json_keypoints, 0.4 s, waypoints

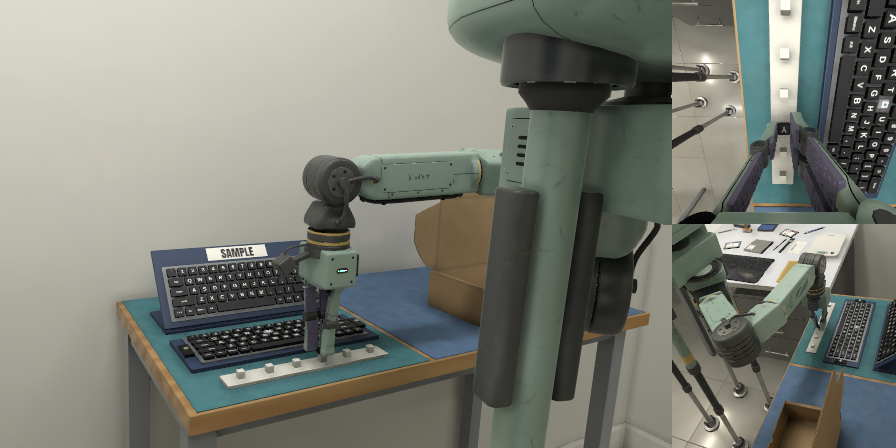R 517 185 28, 0 0 -100, 97 25 0, 15. Camera -260 420 352, 94 -30 -17, -29 -95 5
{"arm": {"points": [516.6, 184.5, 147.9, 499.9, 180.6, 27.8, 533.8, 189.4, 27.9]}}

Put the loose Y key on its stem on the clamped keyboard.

{"arm": {"points": [551.2, 203.6, 161.6, 540.5, 193.8, 41.6, 562.6, 212.7, 41.6]}}
